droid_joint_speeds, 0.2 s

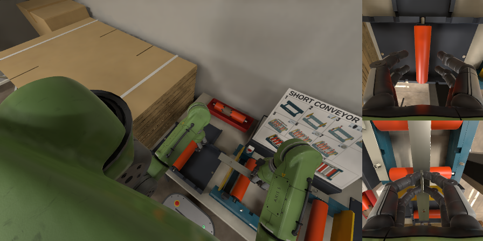R joints -13 -42 83 74 113 156 -54, 387 -126 163, -1 0 -100, -100 0 1, 0, tips 18 -9 145, 18 6 146, -18 7 146, -18 -8 146. L joints -4 -51 84 73 47 -133 141, 379 190 116, 2 4 -100, -2 -100 -4, 59, tips 19 38 146, 18 -37 146, -18 -37 146, -18 37 146. Torso joints 764. Base. Camera 88 43 793, 44 34 -83, 60 -80 0

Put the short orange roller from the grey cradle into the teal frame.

[0.00, -0.04, 0.09, -0.04, -0.04, 0.04, -0.04, 1.00, 0.000, 0.000, 0.000, 0.000, 0.000, 0.000, 0.000, 0.000, 0.000, 0.000, 0.000, 0.000, 0.01, -0.03, -0.06, 0.15, 0.06, -0.09, 0.06, 0.53, 0.000, 0.000, 0.000, 0.000, 0.000, 0.000, 0.000, 0.000, 0.000, 0.000, 0.000, 0.000, -0.016, 0.000, 0.000, 0.00]
